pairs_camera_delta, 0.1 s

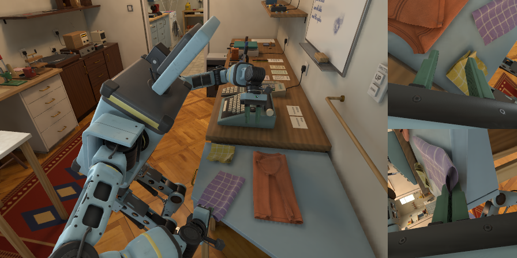R 60 305 826, 40 -10 91, -14 98 16, 3. L 265 -37 1010, -4 100 5, -95 -2 -31, 40. Base. Camera 1459, -4 -84 -55

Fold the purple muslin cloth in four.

R: position x=+0 y=+3 z=+0 rotation rx=-0.5 ry=-0.1 rz=+0.2 grip=-3 | L: position x=+0 y=+0 z=+0 | base forward=+0 left=+0 turn_left=+0.0
